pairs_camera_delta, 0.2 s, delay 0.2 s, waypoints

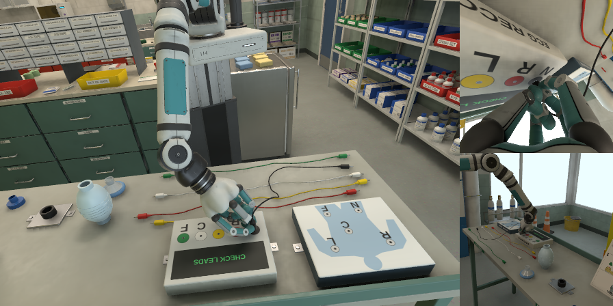R 50 177 614, 68 69 24, 68 -47 -56, 18, tips 0 30 93, 11 5 140, -2 -8 127, 7 -11 109, -11 5 140. Base. Camera 1381, -10 -83 -54

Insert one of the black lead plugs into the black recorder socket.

position x=+2 y=+7 z=+8 rotation rx=+0.3 ry=-0.1 rz=+0.2 grip=+9 thumb thumb_x=+0 thumb_y=-3 thumb_z=+7 index index_x=-16 index_y=-5 index_z=-8 middle middle_x=-8 middle_y=-7 middle_z=-13 ring ring_x=+5 ring_y=-5 ring_z=-15 little little_x=+17 little_y=-6 little_z=-8
